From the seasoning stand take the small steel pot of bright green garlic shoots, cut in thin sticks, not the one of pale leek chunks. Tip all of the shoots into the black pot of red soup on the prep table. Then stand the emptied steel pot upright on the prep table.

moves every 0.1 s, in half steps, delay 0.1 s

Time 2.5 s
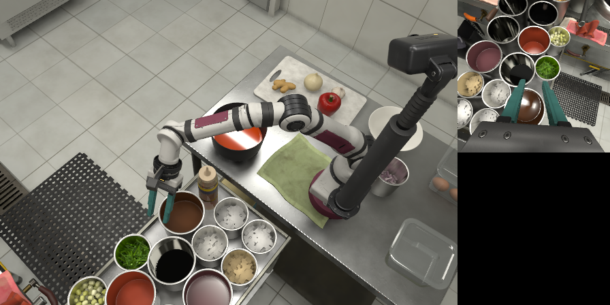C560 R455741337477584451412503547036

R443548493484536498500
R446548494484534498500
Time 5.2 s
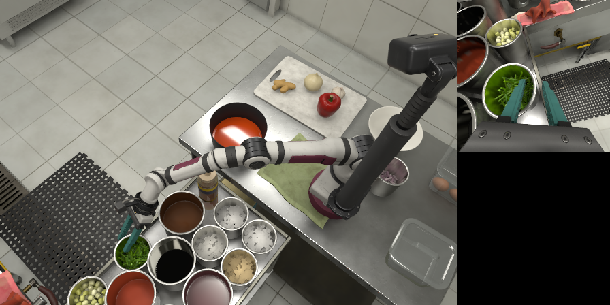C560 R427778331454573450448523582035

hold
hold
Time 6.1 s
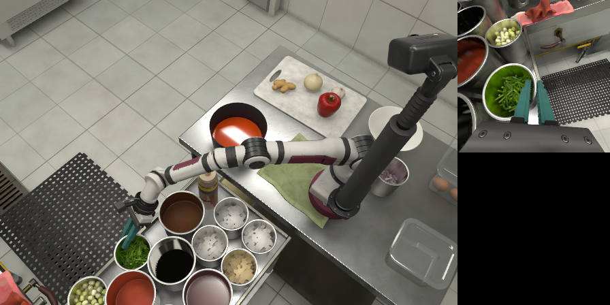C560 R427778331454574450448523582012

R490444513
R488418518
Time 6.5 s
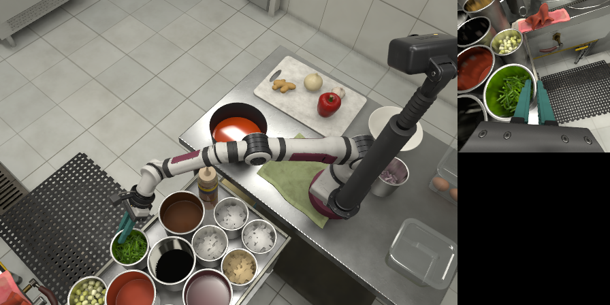C560 R425765334454574451448522582011

R514404550501494502500
R523414566502490504500
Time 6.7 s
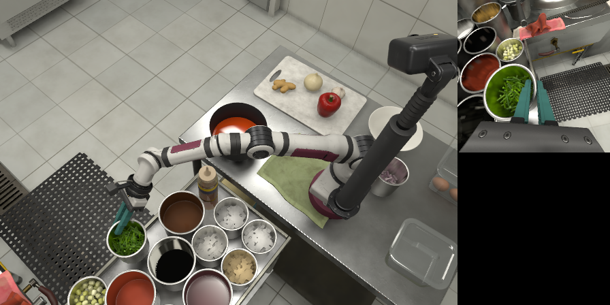C560 R426754338454574451446521582011

R534432579503486503500
R540450587506484504500
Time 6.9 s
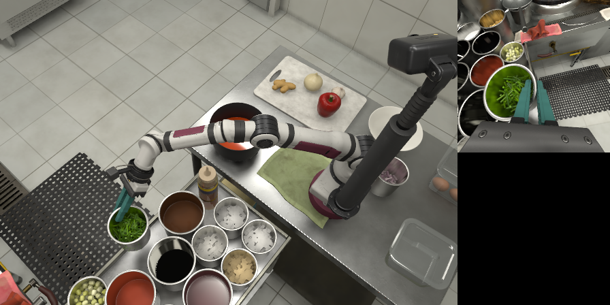C560 R429746346455574449442519579011

R544464592506480504500
R548474595506478504500
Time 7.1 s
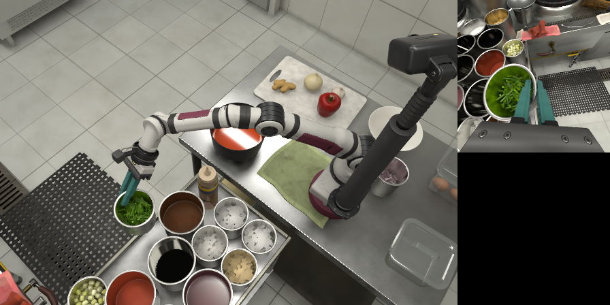C560 R433741356457574449437516576011

R548480597509476505500
R548484597510476509500
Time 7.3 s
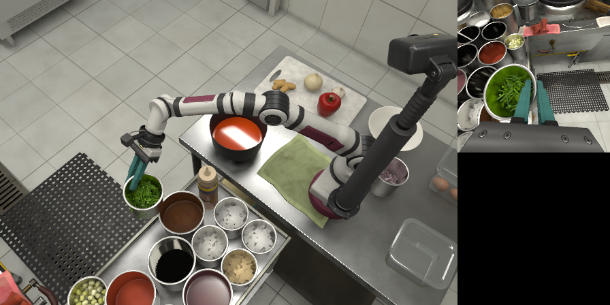C560 R438738366460575447430513571011

R548486597513474512500
R549486599515474515500
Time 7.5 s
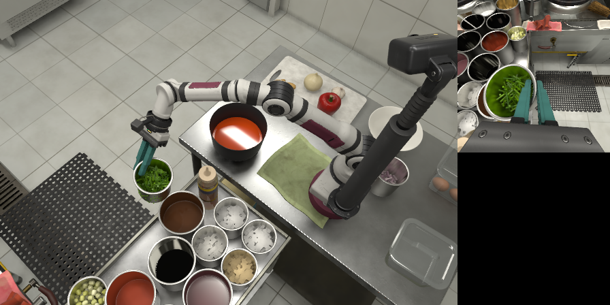C560 R444737377462576447424507564011

R550488596516472517500
R551490594515472520500
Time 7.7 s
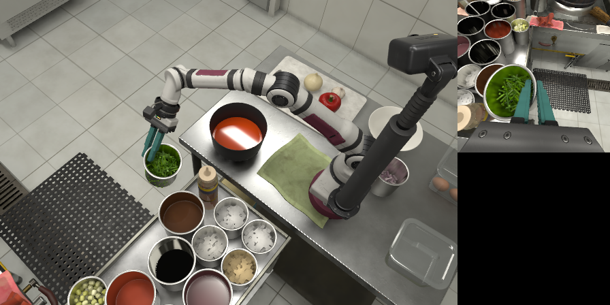C560 R449735387462576448418498557011

R552492589515472520500
R551492583514474523500
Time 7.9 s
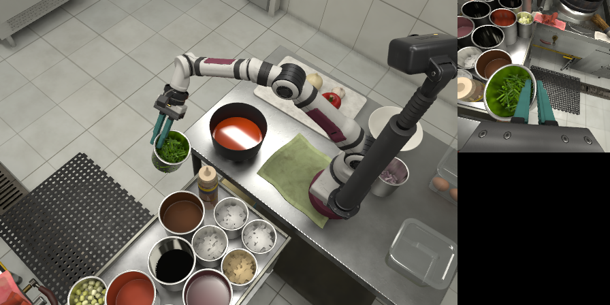C560 R454734397461576448413488547011

R553494576514474523500
R552496569512474523500
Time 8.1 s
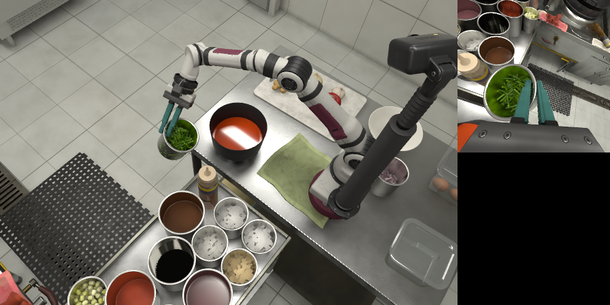C560 R460734406459575448410478538011

R550498564511474526500
R548498558511476526500
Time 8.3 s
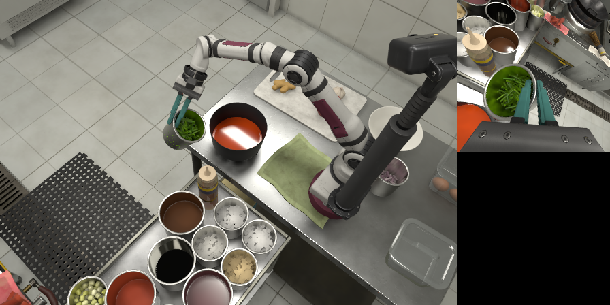C560 R465733413457573447410468528011

R547500552510476529500
R545500542508476529500
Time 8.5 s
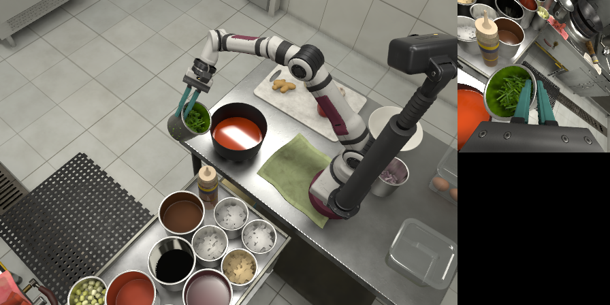C560 R470733419454571446412457519011

R542502535508478529500
R539502527506480530500
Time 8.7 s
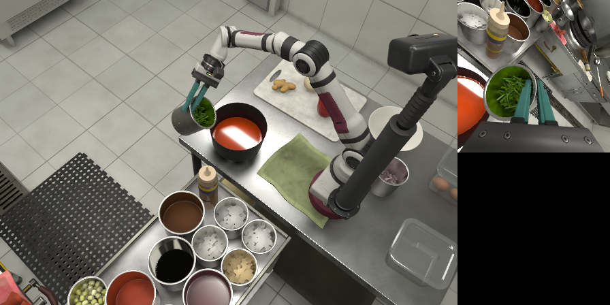C560 R475733424451567444416447510011

R538502519504480531500
R533502512503482529500
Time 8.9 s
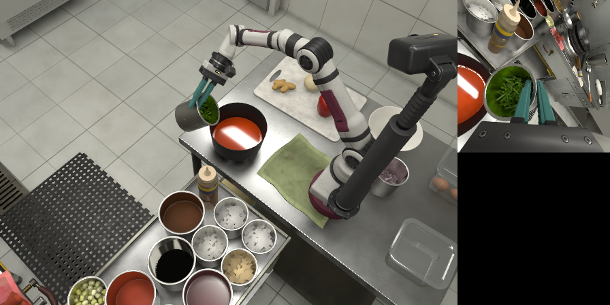C560 R479734426447561441423436503011

R523502504503486523500
R517502499502490516500
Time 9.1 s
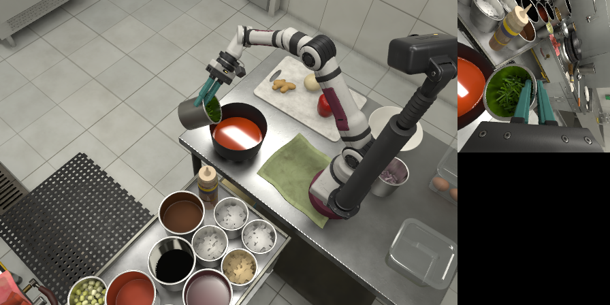C560 R482734427445556439430429498011

R508500499502496510500
hold
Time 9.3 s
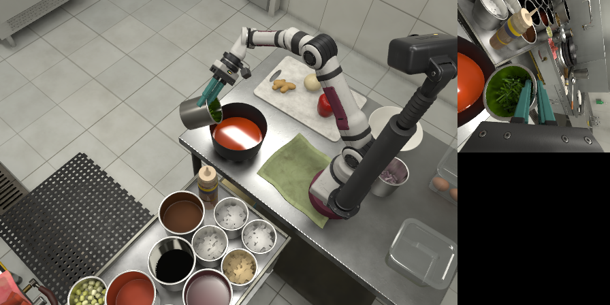C560 R484734427444554437434425495011

hold
hold
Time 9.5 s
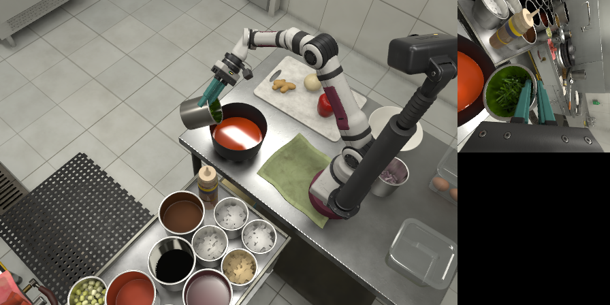C560 R484735427443554438434425495011

hold
hold
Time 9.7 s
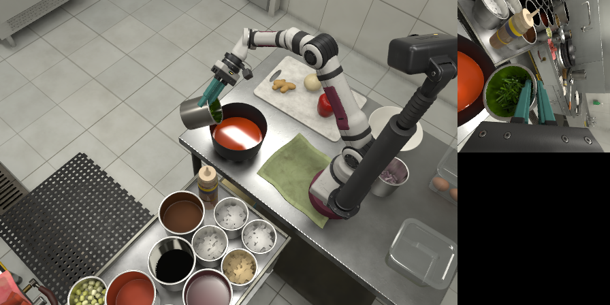C560 R484735427443554438434425495011

hold
R506498500499498509500
